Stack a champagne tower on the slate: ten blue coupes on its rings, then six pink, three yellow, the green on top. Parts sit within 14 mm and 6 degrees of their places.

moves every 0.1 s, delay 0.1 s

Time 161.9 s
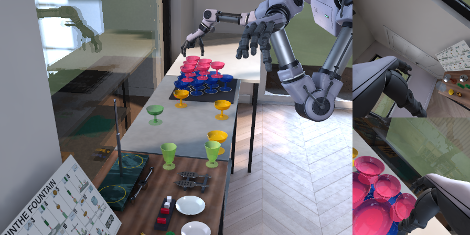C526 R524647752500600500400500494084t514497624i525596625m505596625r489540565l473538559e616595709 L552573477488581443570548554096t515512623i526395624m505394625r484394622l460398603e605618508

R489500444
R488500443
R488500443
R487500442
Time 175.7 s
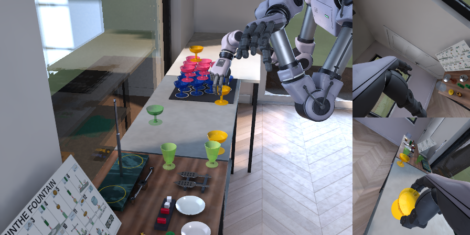C526 R553659648500600500447500415065t515508624i524588625m505588625r488542556l472539551e641629658 L552573477488581443570548554096t515512623i526395624m505394625r484394622l460398603e605618508

R495477554
R495477554
R495476555
R495476553
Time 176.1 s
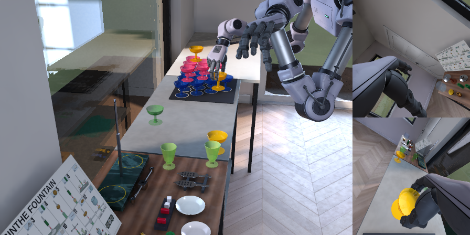C526 R551649670500600500447500415065t515508624i524588625m505588625r488542556l472539551e640618690 L552573477488581443570547554096t515512623i526395624m505394625r484394622l460398603e605618508

R495476555
R495477555
R495480555
R495482556
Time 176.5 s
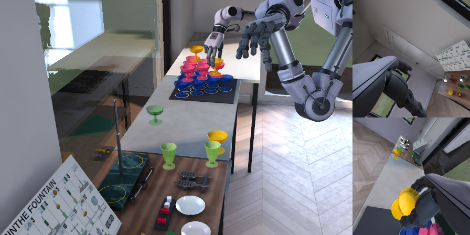C526 R549639692500600500447500415065t515508624i524588625m505588625r488542556l472539551e640596714 L552573477488581443570548554096t515512623i526395624m505394625r484394622l460398603e605618508

R495486556
R495490555
R495495552
R495499546
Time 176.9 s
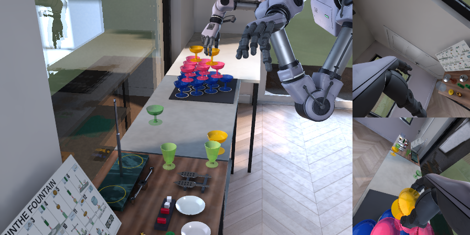C526 R547634715500600500447500415065t515508624i524588625m505588625r488542556l472539551e637583723 L552573477488581443570548554096t515512623i526395624m505394625r484394622l460398603e605618508

R494506535
R494512522t501511500i500493501m500494500r500501500l500501500
R495514511t500504500i500498500m500498500r500501500
R496512505t500499500i500501500m500501500r500499500l500499500
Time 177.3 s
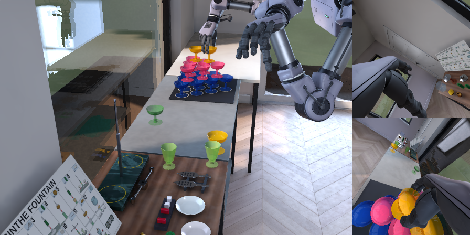C526 R545637729500600499447499415066t515508624i524589625m505588625r488543555l472540551e629585720 L552573477488581443570548554096t515512623i526395624m505394625r484394622l460398603e605618508

R498507502r500499500l500499500
Rm500501500
Rt500499500i500501500m500501500
Rt500497500i500503500m500503500
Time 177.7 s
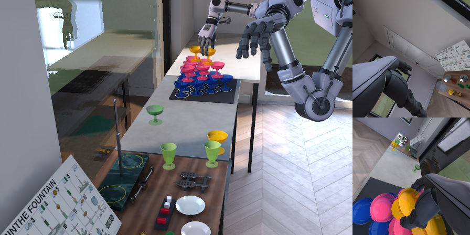C526 R544639729500600500447500415069t515506624i524590625m505590625r488542556l473539551e627588718 L552573477488581443570548554096t515512623i526395624m505394625r484394622l460398603e605618508

Rt500492500i501506500m500506500r500499503l500499502
Rt500491500i501507500m500507500r500499505l500499505
Rt500494500i500503500m500504500r500500507l500500506
Rm500501500r500499506l500499505
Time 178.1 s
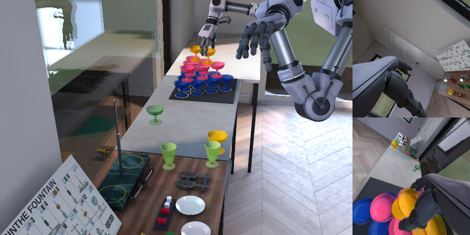C526 R544639729500600500447500415084t514498624i525597625m505596625r488541559l473538555e627588718 L552573477488581443570548554096t515512623i526395624m505394625r484394622l460398603e605618508

Rm500499500r500499505l500500503
Rl500499502
Rr500500502
Rl500500501
hold
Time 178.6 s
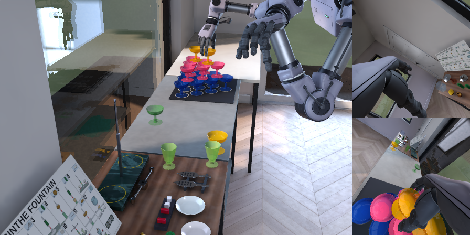C526 R544639729500600500447500415084t514497624i525596625m505596625r489540566l473538559e627588718 L552573477488581443570548554096t515512623i526395624m505394625r484394622l460398603e605618508

hold
R500495500
R500488500
R500479500
R500472500t501501500i500499500
R500475500t501498500i500502500m500503500
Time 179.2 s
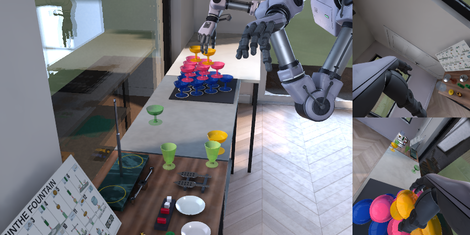C526 R544633729500600500447500415084t514497624i525596625m505596625r489540566l473538560e628584721 L552573477488581443570548554096t515512623i526395624m505394625r484394622l460398603e605618508

R500484500
R500493500m500502500
hold
hold
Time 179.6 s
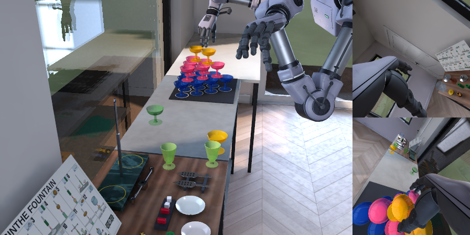C526 R544627729500600500447500415088t515495624i525598625m505599625r489540566l473538560e629581722 L552573477488581443570548554096t515512623i526395624m505394625r484394622l460398603e605618508

hold
B500502501
B501509503
B501521508
B502535514
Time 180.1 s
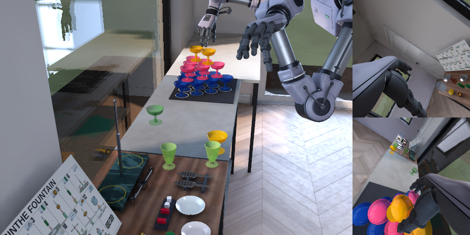C526 R543627728500600500448500415089t515495624i525598625m505599625r489540566l473538560e628581721 L552574476489581443569547554096t515512623i526395624m505394625r484394622l460398603e605618507

B502547519
R500501498 B502557522
B502563524
B502565525
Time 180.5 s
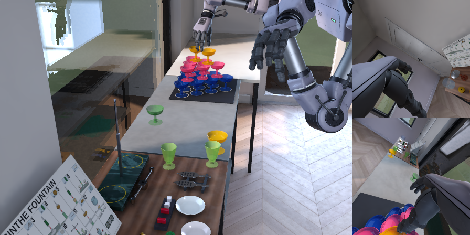C526 R535627704500600500452500412089t515495624i525598625m505599625r489540566l473538560e620581702 L557573453491581442567548557096t515512623i526395624m505394625r484394622l460398603e608618487

B502565526
B502563525
B502558523
B502549520
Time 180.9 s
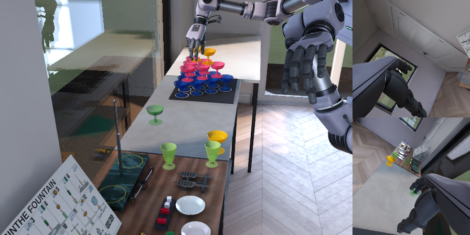C526 R526627668500600500459500409089t515495624i525598625m505599625r489540566l473538560e611581672 L566573419496581442562548562096t515512623i526395624m505394625r484394622l460398603e615618457

B501537515
B501524510
B500511504
hold
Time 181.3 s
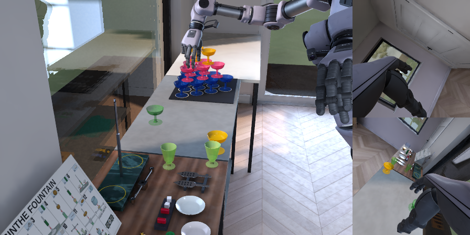C526 R521627646500600500463500407089t515495624i525598625m505599625r489540566l473538560e606581653 L573573398498581442559548565096t515512623i526395624m505394625r484394622l460398603e620618438

hold
hold
hold
hold
